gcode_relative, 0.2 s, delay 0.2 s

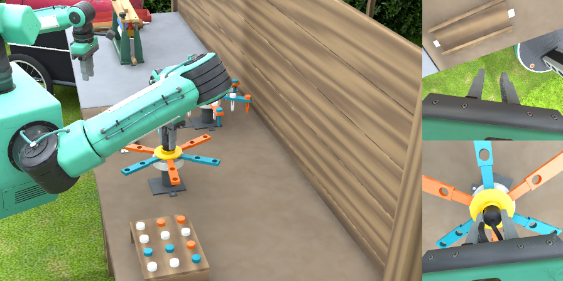R 504 -51 152, 0 1 -100, -15 99 1, 29. L 438 343 255, 1 -1 -100, -77 -64 0, 28. Base. Camera -304 -1392 1038, 51 71 -49, 81 -58 1

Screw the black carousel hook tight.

T1 G91 G1 X0.1 Y0.5 Z-0.1 A0.0 B0.0 C-1.1 S0.5
